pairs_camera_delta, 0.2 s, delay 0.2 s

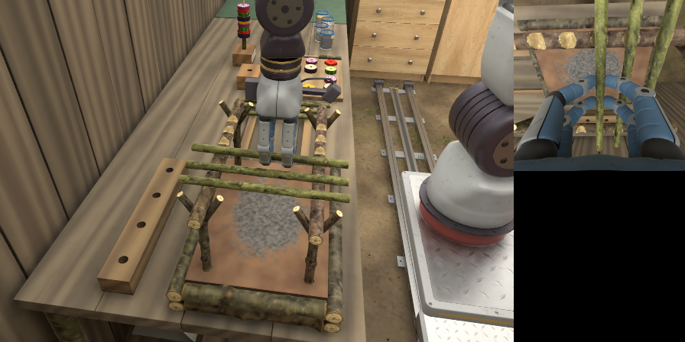R 36 -29 699, 0 78 62, -15 61 -77, 8, tips 19 -10 147, 18 14 146, -18 13 147, -18 -12 146. Camera 1435, 0 -79 -62

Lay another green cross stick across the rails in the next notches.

position x=+0 y=+6 z=+4 rotation rx=-0.3 ry=-0.1 rz=+0.1 grip=-8 thumb thumb_x=+0 thumb_y=+16 thumb_z=-8 index index_x=+0 index_y=-24 index_z=-11 middle middle_x=+0 middle_y=-24 middle_z=-12 ring ring_x=+0 ring_y=+22 ring_z=-11
